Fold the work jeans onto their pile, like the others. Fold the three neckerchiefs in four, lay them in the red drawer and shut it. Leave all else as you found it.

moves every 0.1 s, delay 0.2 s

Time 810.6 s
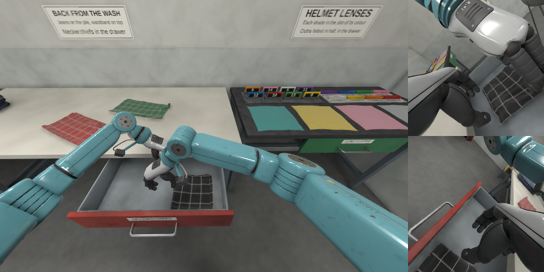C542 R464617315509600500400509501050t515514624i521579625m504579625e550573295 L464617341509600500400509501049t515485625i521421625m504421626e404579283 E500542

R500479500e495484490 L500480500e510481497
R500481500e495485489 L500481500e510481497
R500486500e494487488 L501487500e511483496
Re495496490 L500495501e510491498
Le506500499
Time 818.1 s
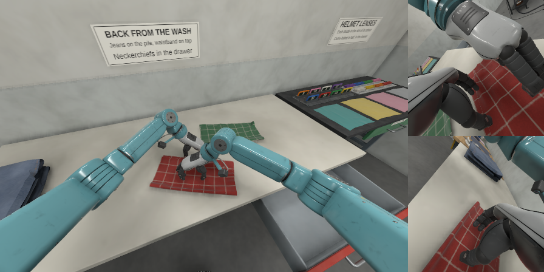C542 R488625328500600500400500509060t515509624i522584625m504584625e572584290 L490625352500600500400500509060t515491625i521416625m504416625e434579296 E500542

hold
L500500499
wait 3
R500506500 L500506500
R500512499 L500512500
R501515499 L500515499
R501514500 L500514499
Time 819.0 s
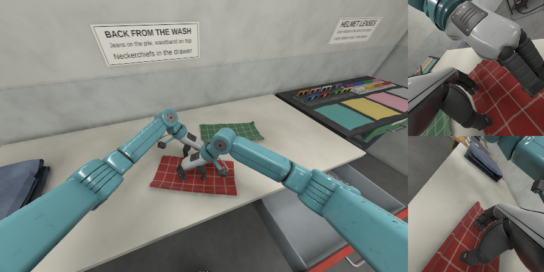C542 R488626328500600500400500509060t515509624i522584625m504584625e572584290 L490626352500600500400500509060t515491625i521416625m504416625e434579295 E500542

R500514501 L500513500501499501500
R500513500 L500512500
R500508500 L500508500
hold
R500500500
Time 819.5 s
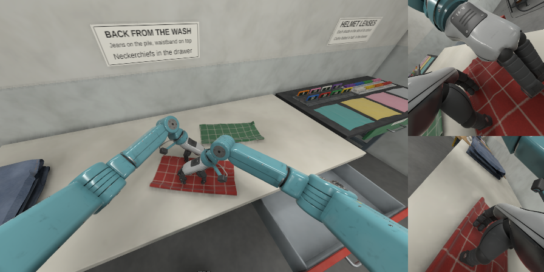C542 R489634328500600500400500509060t515509624i522584625m504584625e571587288 L490634352499600500400499509060t515491625i521416625m504416625e435581294 E500542

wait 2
R500501500 L500501500
R500502500 L500502500
R500503500 L500503500
R500503500 L500504500
R500503500 L500504500
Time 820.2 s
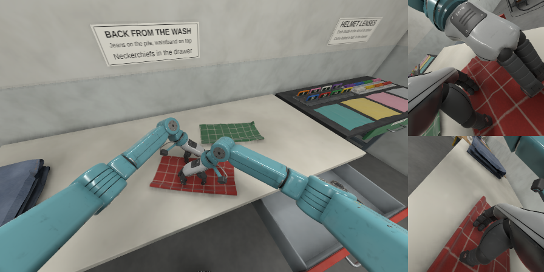C542 R489635328500600500400500509060t515509624i522584625m504584625e571587288 L490635352499600501400499508060t515491625i521416625m504416625e435581294 E500542

R500504500
R500504500 L499504500
hold
Lm500499500
hold
Ri499500500m501502500 Li499500500
Rt500504500i499497500m500498500 Lt500498500i500503500m500502501
Rt501509500i500494500 Lt500495500i500504500m500502500
Rt501519498i500488499m500494499 Lt501483498i500511499m500506499
Rt502526496i500484498m500491499 Lt502472495i499518498m500510499
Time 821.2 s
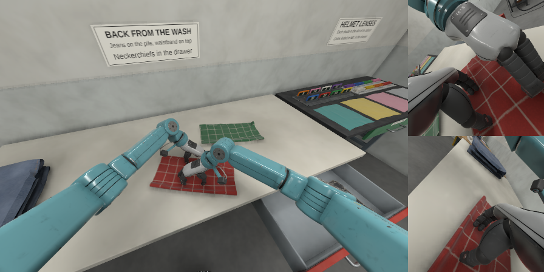C542 R488635328500600500400500509060t515509624i521584625m504584625e571587288 L490635352500600501400500509060t515491625i521416625m504416625e436582294 E500542

Ri500487498m500491499 Lt502472494i499519497m500511499
Rt501509499m500493500 Lt501484496m500510499
Rt500499501i500497500m500495500 Lt500498501i500505500m500507500
R501503500t499495502i500500501m500497501 Lt499505503i500501501
Rt499495501 L500503500t499506502i501500501m500502501
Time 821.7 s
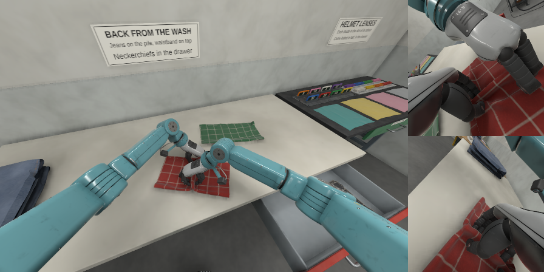C542 R488636328500600500400500509020t517534621i521567623m504572624e571588287 L490636352500600501400500509014t517462620i520436623m504429623e436582294 E500542

R501504500t499495501i500501501m500499501 Lt499505502m500502501
Rt499496501m500499501 L499504500i500499501
Rt500496502i500502501 Lt500503501i500498501
Lt500503501m500500501
Rt500495501i500504501m500502501 Lt500506501i500495501m500497501
Rt500491501i500507501m500505501 Lt499510501i500490501m500493501
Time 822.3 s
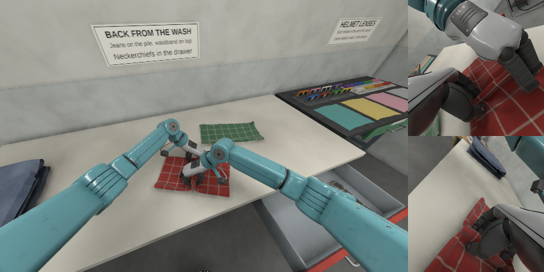C542 R488636328499600501400499509023t515529623i521566625m504569625e571588288 L491636352500600501400500509017t516468623i521437624m504434624e436582294 E500542

Rt500488501i500509501m500507501 Lt499513501i500488501m500490501
R502504500t500489501m500507501 L499504500t500512501i500489501m500490501
Rt500491500i500507500m500506500 Lt500510501i500491501m500492501
R501504501t500493500m500505500 L499504500t500507501i501493501m500494501
Ri501504500 Lt500505500i501494501m500495501
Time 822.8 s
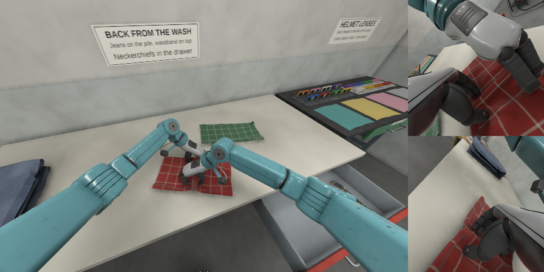C542 R488635328500600500400500509041t515519624i521575625m504575625e571588288 L491635352500600501400500508041t515481624i521426625m504425625e436582294 E500542

Rt500501500i500499500m500499500 L499504500t500499500i500500501m500501501
Rt500510500i500494500m500497500 Lt500491499i500503500m500502500
Rt501522496i500487498m500493499 Lt501481497i500510498m500505499
Rt502531492i500481496m500490498 L499504499t502473493i499516496m500508497
Rt502526492i499483496m500490498 Lt502475492i499517496m500509498
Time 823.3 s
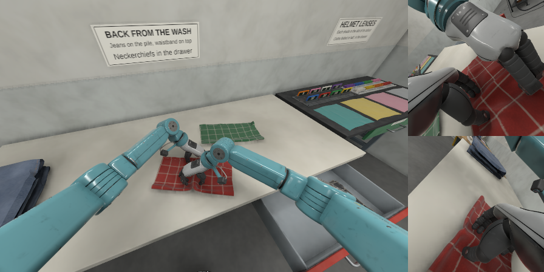C542 R488635328500600500400500509033t515525623i521571625m504574625e571587288 L491635352500600501400500509035t515476624i521427625m504425625e436582294 E500542

Rt501512497i499490498m500493499 Lt501485495m500508499
Rt500499502i500498500m500496500 Lt500498500i500503500m500504500
R501503500t500495503i500500501m500499501 L500502501t499504503i500500501m500501501
Rt500494503i500501501 L500503501t499506504i501498502
Rt499493503i500502502m500500502 Lt499507504m500499502
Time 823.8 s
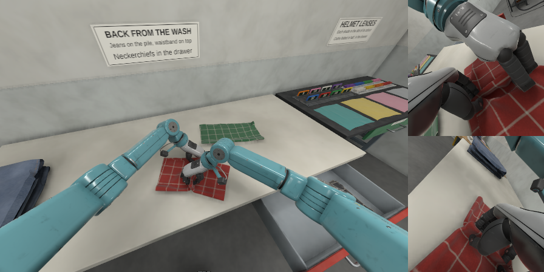C542 R488636328500600500400500509002t516544619i521559623m504563623e571588287 L490636352500600501400500508004t517456619i520440623m504435623e436582294 E500542

R501504500 Li500497501
Rt499494502i501504502m500501502 L499504500t500505501i500496501
Rt499491502i501507502m500504501 Lt500509501i500494501m500497501
R501504500t499489502i501509502m500505501 Lt499511502i500493502
Rt500489502i500509502m500505501 Lt499510502i500493502
Rt500490501i500508501m500504501 L499504500t500509502i500494502m500497502
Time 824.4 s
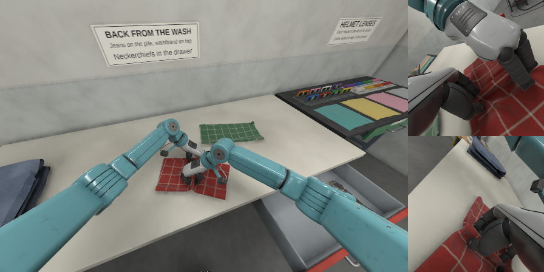C542 R488636328499600501400499509011t515536623i521560624m504563624e571588288 L490636352500600501400500509013t516465623i521438624m504435624e436582294 E500542

R501504500t500492501i500507501 Lt500508501i501494502
Rt500493501i500507501 L499504500i501494501m500498501
Rt500500501i500501500m500498500 Lt500501500i500499501m500501501
Rt501508499i500496499m500498499 Lt500492499i500502500m500501500
R501503500t502517496i500489497m500495498 Lt501485497i500507499m500503499
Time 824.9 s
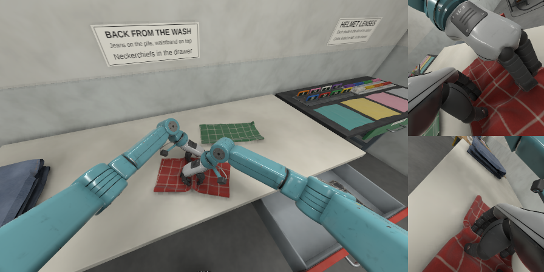C542 R488635328500600500400500509028t515525624i521568625m504568625e571588288 L490635352500600501400500508028t515476625i521433625m504433625e436582294 E500542

Rt503525492i499484495m500492497 L499504500t502481495i500510497m500505498
R500503501t502522492i499486496 Lt502482494i499511496m500506498
Rt502516493i500489496m500493498 Lt502483493i499511496m500507498
Ri500491497 Lt501488495
R500502500t501511496i500491498m500497500 L500502500t501490497i500507498
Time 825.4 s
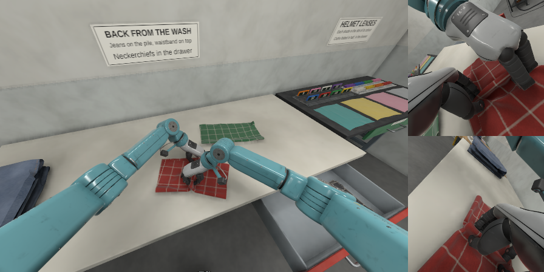C542 R489636328500600500400500509000t516543620i520557622m504560622e571588287 L490636352500600501400500508002t517458621i521442623m504439623e436582294 E500542

R500503500t501507498i499493499 L500503500t500493498i500506499m500501500
Rt500504499i500496499m500499501 Lt500496499i500504499
Rt500503500 L500504500t500495499i500505499m500502500
Ri500497500 Lt501492497i500507498
Rt500506498i500495499m500499500 Lt501488495i500508497m500504499
Rt502515493i499489496m501495498 Lt502481491i499513495m500506498
Rt502520490i499486494m501493497 Lt502480491i499514495m500506498
Rt502521490 Lm500506498
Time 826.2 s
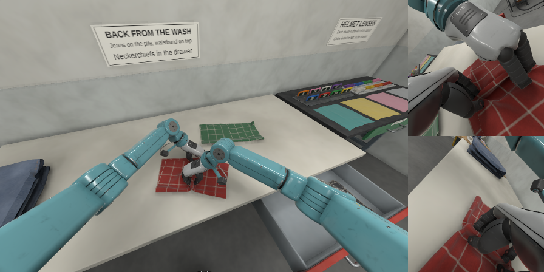C542 R488636328500600500400500509000t516542622i521555624m504557623e571588288 L490636352500600501400500508000t516458622i521443624m504442624e436582294 E500542

Ri499486494 Lt502479490i500515494m500506497
Rt503521490i499485494 L499504500t502478490m501507497
Rm500493498 Li499515494
hold
Rt503522490m500493497 Li498516493m500507497
Ri500484494 L500504500
hold
Rt503523489i500484493m501493497 Lt502477489
Rm501493497
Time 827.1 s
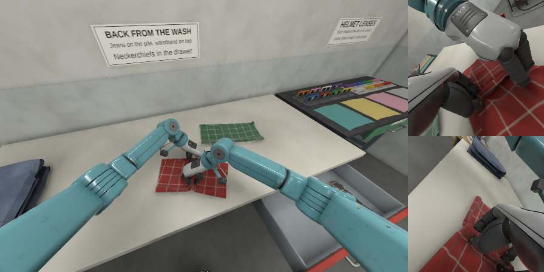C542 R488636328500600500400500509000t516542622i521555624m504556624e571588288 L490636352500600501400500508000t517458622i522443624m504443624e436582294 E500542

hold
Rm500492497
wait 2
Rt502524489i496485493
hold
R501502499 L500501500
R501497499t503524489 L500496500
R500491500i497484493 L499490500
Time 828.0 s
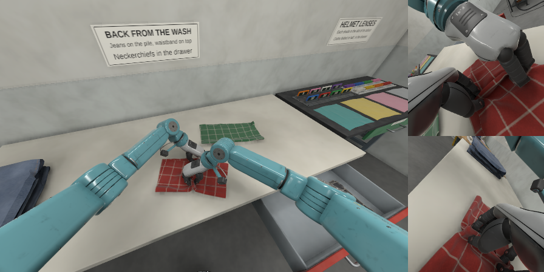C542 R488635328500600500400500509000t516542622i523554624m504555624e571588288 L490635352500600501400500508000t517458622i522443624m504443624e436582294 E500542

R500484500m500492496 L500483500i498517493m500507497
R500480499 L500480500
R500480499 L500480500
R500480500 L500481501
R500481500 L500481501
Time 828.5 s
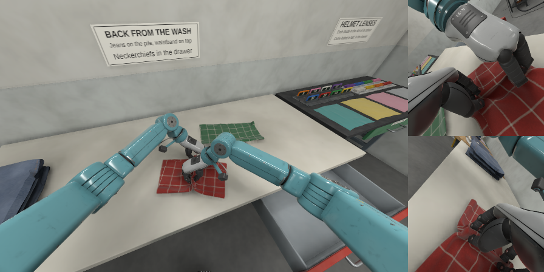C542 R489629328500600500400500509000t516544622i525554625m504554624e572586289 L490628351499600501400499508000t517458622i522443625m504444624e434581294 E500542

R500482500t503523489 L500481501
R500483500 L500482500
R500485500 L500485500
R500489499i494483492 L500488501
R500493500m501492496 L500492501
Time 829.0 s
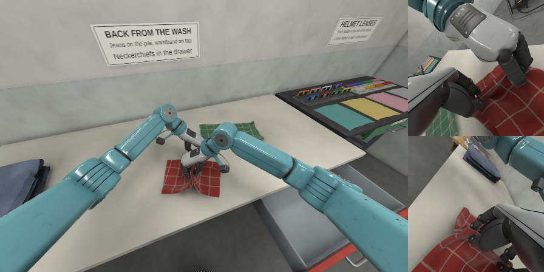C542 R489619328500600500400500509000t515544622i525554625m504554624e572582291 L490619351499600501400499509000t517458622i522443625m504444624e432578296 E500542

R500497500
hold
Rt503524488
hold
R500499499 L501499500
R500493499 L501494500
R500487500 L500487500
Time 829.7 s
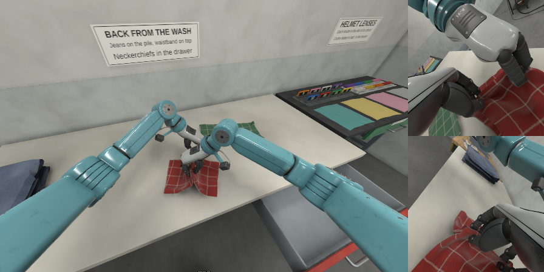C542 R489617328500600500400500509000t515544622i525554625m504554624e573581292 L490616351499600500400499508000t517458622i522443625m504444624e432577296 E500542

R500480500 L500481501
R499476500 L500477500
R500473500 L500474500
R500474499 L500473500
R500473500 L500473500
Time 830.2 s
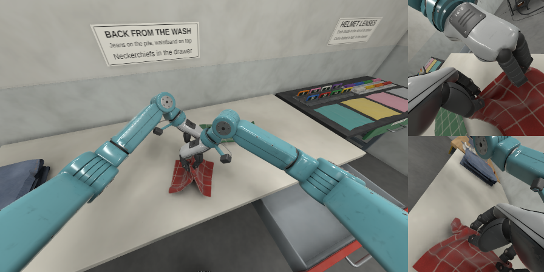C542 R489608328500600500400500509000t515544622i525554625m504554624e573577294 L490608351499600501400499508000t517458622i522443625m504444624e431575298 E500542

R500474500 L500474500
R499475500 L500476501
R499478500 L500478500
R500483500 L500482500
R500487499 L500487500
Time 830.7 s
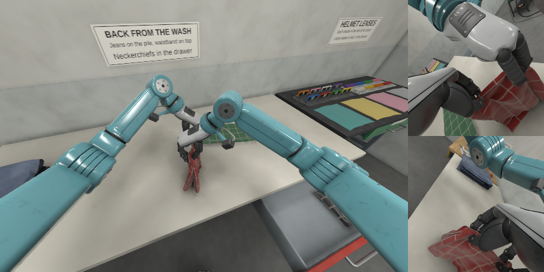C542 R488593328500600500400500509000t515544622i525554625m504554624e571570297 L490593351499600501400499508000t517458622i522443625m504444624e431568300 E500542

R500493499 L501493500
hold
R500500500
hold
hold
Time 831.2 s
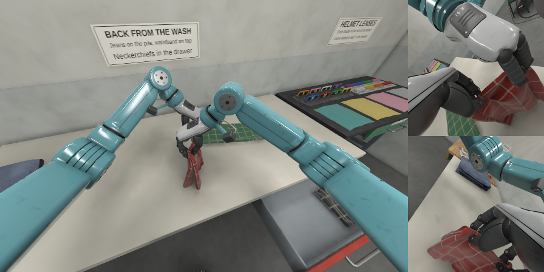C542 R489590328500600500400500509000t515544622i525554625m504554624e571568298 L490590351499600500400499508000t517458622i522443625m504444624e431566301 E500542

hold
hold
hold
hold
hold
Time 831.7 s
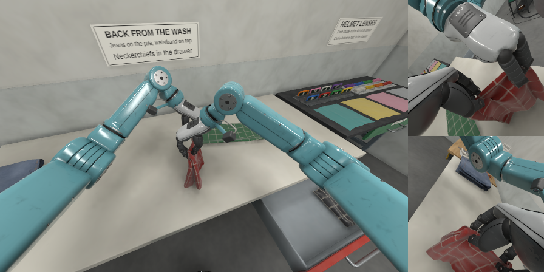C542 R488590328500600500400500509000t515544622i525554625m504554624e571568298 L490590351499600501400499508000t517458622i522443625m504444624e432566301 E500542

hold
hold
hold
hold
hold
